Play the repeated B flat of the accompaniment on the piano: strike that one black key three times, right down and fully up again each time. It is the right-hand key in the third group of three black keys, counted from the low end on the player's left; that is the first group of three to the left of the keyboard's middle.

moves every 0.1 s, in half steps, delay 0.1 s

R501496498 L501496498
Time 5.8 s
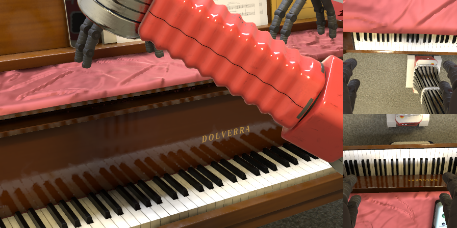C523 R573585558500600500414500449126t518426647i518574647m482574647r482426647e654540550 L475582501500600500586500551126t518574647i518426647m482426647r482574647e484536421

Lt500492503i500504502m500504502r500496502
Lt500463510i500519507m500519507r500486506
Lt500431507i500542510m500542510r500463510
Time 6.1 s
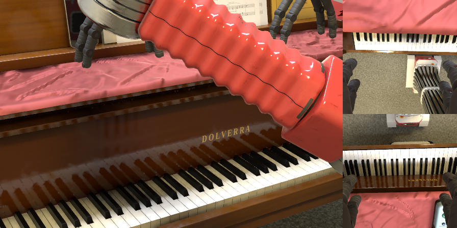C523 R573585558500600500414500449126t518426647i518574647m482574647r482426647e653540550 L475582501500600500586500551126t518574647i518426647m482426647r482574647e484536421

L501498498t500410489i500553507m500553507r500443507
R501498498 Lt500424476i500549502m500549502r500455504
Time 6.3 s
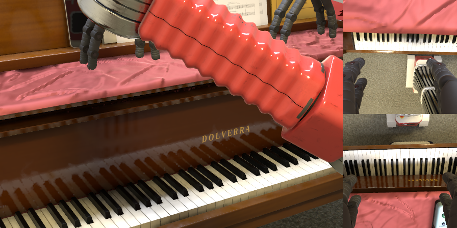C523 R573585558500600500414500449126t518426647i518574647m482574647r482426647e653540550 L475582501500600500586500551098t518551654i518436651m482436651r482566650e484536421

Lt500457479i500529499m500529499
Li500510499m500507500
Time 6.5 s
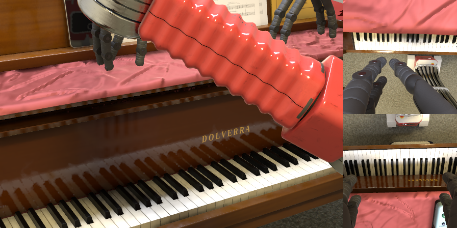C523 R573585558500600500414500449126t518426647i518574647m482574647r482426647e653540550 L475582501500600500586500551005t518490650i518470657m482470657r482532657e484536421

Lt499484488i500519497m500501499r500491498
Lt495495495i500528488m500505492r500483488
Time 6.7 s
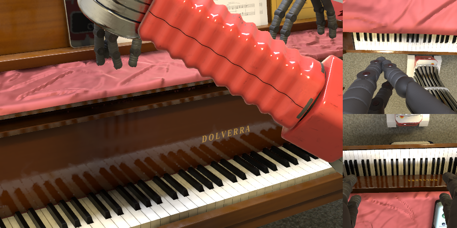C523 R573585558500600500414500449126t518426647i518574647m482574647r482426647e653540550 L475582501500600500586500551000t518478644i518469658m482488656r482516657e484536421

Lt487510500i500525474m500509474r500491473
Lt486517501i500517457m500502459r500499459
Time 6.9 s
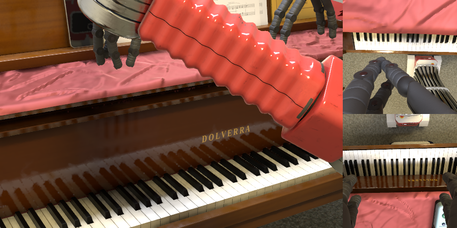C523 R573585558500600500414500449126t518426647i518574647m482574647r482426647e653540550 L475582501500600500586500551000t518478644i518469657m482488656r482512655e484536421

Lt487520501i500515459m500499463r500507463
Lt495512500m500496475r500506477
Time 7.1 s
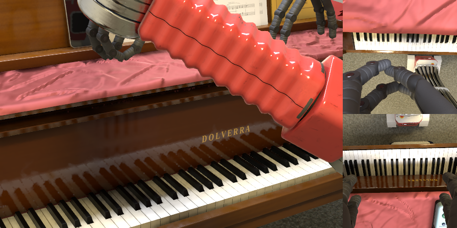C523 R573585558500600500414500449126t518426647i518574647m482574647r482426647e653540550 L475582501500600500586500551000t506487645i518485638m482493634r482505632e484536421

Lt497507500i500496494m500498492
Li500497497m500497497r500502497
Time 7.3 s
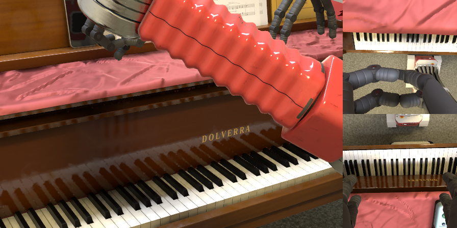C523 R573585558500600500414500449126t518426647i518574647m482574647r482426647e653540550 L475582501500600500586500551000t501499645i518491613m482492612r482509611e484536421

Lt499501501i500498497m500498498
L511506502503500502500
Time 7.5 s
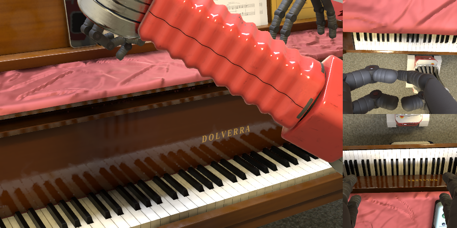C523 R573585558500600500414500449126t518426647i518574647m482574647r482426647e653540550 L475582501500600500586500551000t501501645i518488612m482490610r482511609e484536421

L522522506507500504500i500500498
L537540512512500507500
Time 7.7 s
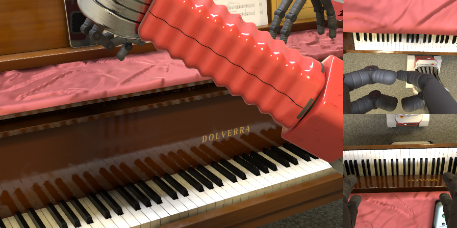C523 R573585558500600500414500449126t518426647i518574647m482574647r482426647e653540550 L475583502500600501586500551000t500501646i518488609m482489609r482511608e484536420

L551556520516500509500t500499500i500501499
L560568524519500511500
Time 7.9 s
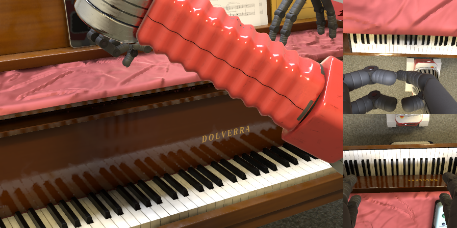C523 R573585558500600500414500449126t518426647i518574647m482574647r482426647e653540550 L479587503497600505586500551000t500501646i518488609m482489608r482511608e483538419

L567576528521500512500t500499501e493514496
L572580528522500510500e497508505
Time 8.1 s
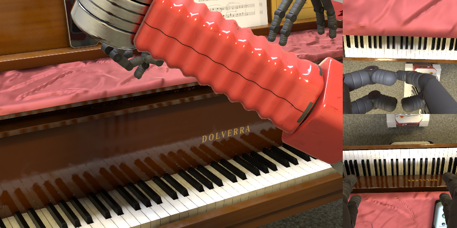C523 R573585558500600500414500449126t518426647i518574647m482574647r482426647e653540550 L485595506493599511586501551000t500500646i518488608m482489608r482511608e482540418

L570580527520500509500e497510517
L570580527519502511500
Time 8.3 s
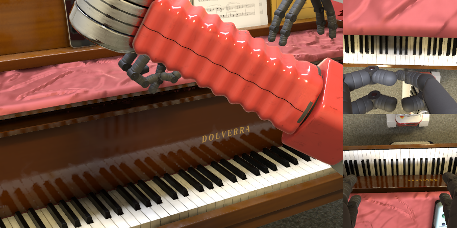C523 R573585558500600500414500449126t518426647i518574647m482574647r482426647e653540550 L492604509489598518586500551000t500500647i518489608m482489608r482511608e482540418

L569580529519502511500
L571582530520500509500
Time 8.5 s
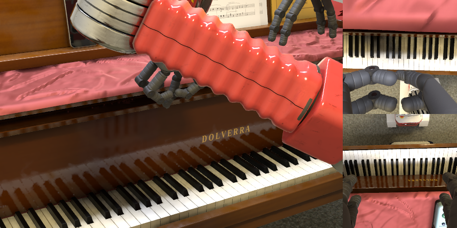C523 R573585558500600500414500449126t518426647i518574647m482574647r482426647e653540550 L499612513485596525586501551000t500500647i518489608m482489608r482511608e482542422

L572582528520500509500
L570580527517500510500e514520575
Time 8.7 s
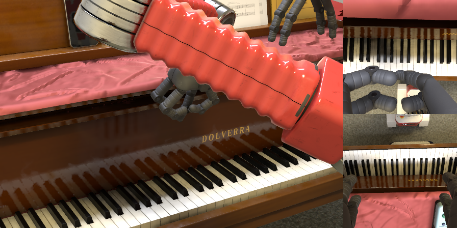C523 R573585558500600500414500449126t518426647i518574647m482574647r482426647e653540550 L507621516481593531586500551000t500500647i518489608m482489608r482511608e482543427

L571582530517500510500e519524586
L568580531516500509500
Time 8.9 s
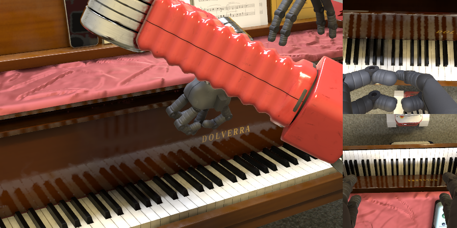C523 R573585558500600500414500449126t518426647i518574647m482574647r482426647e653540550 L512628519478591536586500551000t500500647i518489608m482489608r482511608e484545436

L569582529517500507500
L564572526515500506500
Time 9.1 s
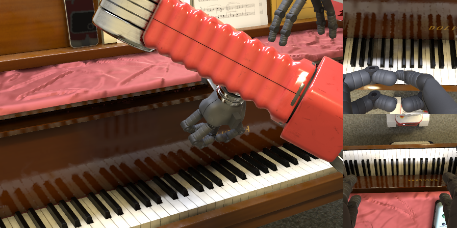C523 R573585558500600500414500449126t518426647i518574647m482574647r482426647e653540550 L519637522475588541586501551000t500500647i518489608m482489608r482511608e486549445

L557564522510500506500
L543550518507500504500e528540558
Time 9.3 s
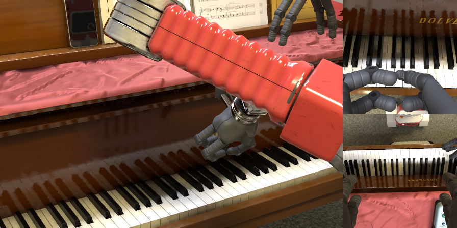C523 R573585558500600500414500449126t518426647i518574647m482574647r482426647e653540550 L528647526473584546586500551000t500500647i518489608m482489608r482511608e489555454

L530534513
L518518506
